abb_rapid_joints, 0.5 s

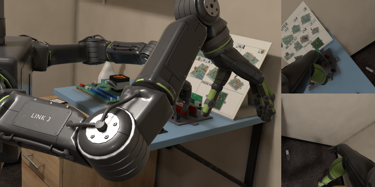R joints 91 43 -50 94 -115 104 -141, 539 -242 995, 0 0 -100, 100 0 0, 96, tips 15 -12 123, 21 106 124, 4 106 125, -13 107 122, -28 104 102. L joints 85 47 -78 106 48 -96 83, 550 252 828, 6 3 -100, -86 -51 -7, 16, tips 15 -25 124, 15 -69 125, 6 -43 74, -10 -40 66, -21 -40 59. Torso joints 227. Base. Camera 232 -997 1253, 14 95 -28, 99 -13 7
T_ROB_R: MoveAbsJ [90.7,42.9,-50.2,94.4,-115.4,103.7,-140.8], vmax, fine, tool0;
T_ROB_R: g_MoveTo 96.0;
T_ROB_R: Set_thumb [15.0,-12.0,123.1];
T_ROB_R: Set_index [21.1,105.6,124.2];
T_ROB_R: Set_middle [4.0,106.3,125.3];
T_ROB_R: Set_ring [-12.5,106.7,121.6];
T_ROB_R: Set_little [-28.1,104.4,102.2];
T_ROB_L: MoveAbsJ [85.0,47.2,-77.7,105.5,47.8,-95.9,82.8], vmax, fine, tool0;
T_ROB_L: g_MoveTo 16.3;
T_ROB_L: Set_thumb [14.9,-25.0,124.1];
T_ROB_L: Set_index [15.3,-69.1,125.3];
T_ROB_L: Set_middle [6.5,-43.5,73.8];
T_ROB_L: Set_ring [-10.1,-39.9,65.8];
T_ROB_L: Set_little [-21.1,-39.5,59.2];
Set_torso [227.4];
Set_base [0.0,0.0,0.0];

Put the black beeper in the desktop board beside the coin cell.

T_ROB_L: MoveAbsJ [83.1,47.3,-78.4,105.8,46.2,-94.8,83.9], vmax, fine, tool0;
T_ROB_L: g_MoveTo 6.3;
T_ROB_L: Set_thumb [15.1,-31.3,124.1];
T_ROB_L: Set_index [15.4,-60.2,125.4];
T_ROB_L: Set_middle [6.4,-43.6,74.1];
T_ROB_L: Set_ring [-10.2,-40.1,65.3];
T_ROB_L: Set_little [-20.8,-39.6,59.3];
Set_torso [226.5];
